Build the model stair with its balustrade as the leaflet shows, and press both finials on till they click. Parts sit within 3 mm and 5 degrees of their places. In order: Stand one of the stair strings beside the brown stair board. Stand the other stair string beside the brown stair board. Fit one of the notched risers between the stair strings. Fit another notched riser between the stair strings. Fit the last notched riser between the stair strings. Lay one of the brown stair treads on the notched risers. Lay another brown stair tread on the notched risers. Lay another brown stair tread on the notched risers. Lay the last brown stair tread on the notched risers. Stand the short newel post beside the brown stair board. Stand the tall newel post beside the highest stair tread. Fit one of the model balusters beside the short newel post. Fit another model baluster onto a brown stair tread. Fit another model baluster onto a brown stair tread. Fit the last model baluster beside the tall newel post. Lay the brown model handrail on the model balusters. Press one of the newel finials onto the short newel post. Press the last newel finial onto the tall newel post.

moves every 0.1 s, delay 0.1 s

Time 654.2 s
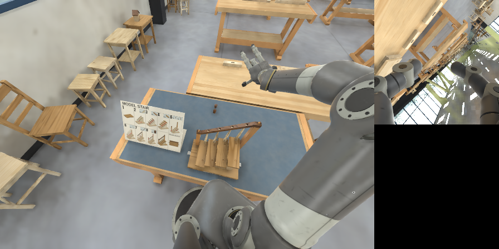C557 R602624427515550586447431549043t500465676i530625657m500532678r470623659e577539285

R485555517479495502500
R480558513477494501500
R475560509475494501500
R471559504475494500500
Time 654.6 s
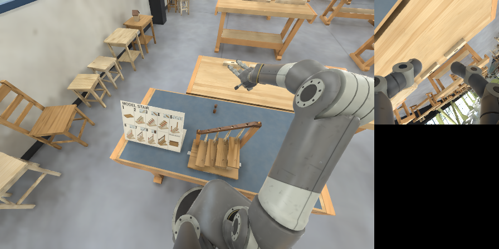C557 R593651433507576564443450565043t500465676i530625657m500532678r470623659e575553302

R468556499475493500500
R466552493476493500500
R464548489476493500500
R461544485477493500500
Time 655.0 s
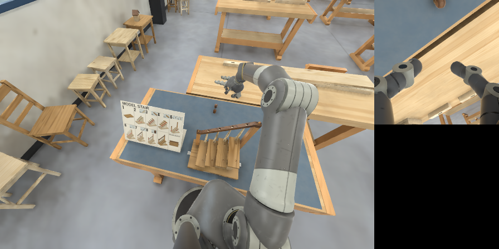C557 R578675430502595532435477572043t500465676i530625657m500532678r470623659e568571317

R461540483479494500500
R466535483482495500500
R472530485486496500500
R481523489490497500500
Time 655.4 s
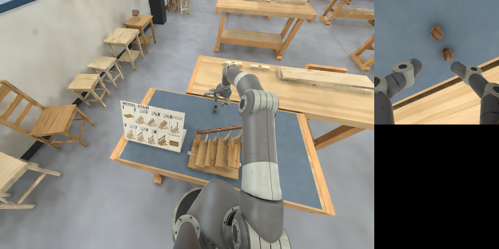C557 R563691422500600506429496570043t500465676i530625657m500532678r470623659e560588326

R488517493494498500500
R495511497
R499506499
R500502500
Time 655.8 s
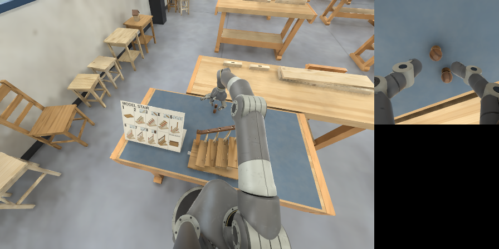C557 R560696420501600500428500569043t500465676i530625657m500532678r470623659e558593327

hold
hold
hold
R500503500
R500507500500500501500
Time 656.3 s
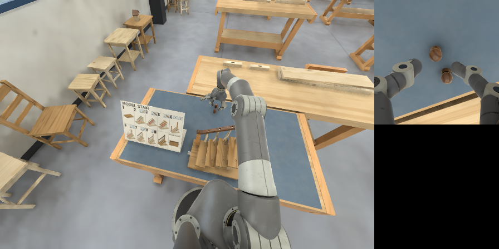C557 R560697421500600500428500569043t500465676i530625657m500532678r470623659e558594328

R500511501
R501513501
R500513499
R500511500500500500500
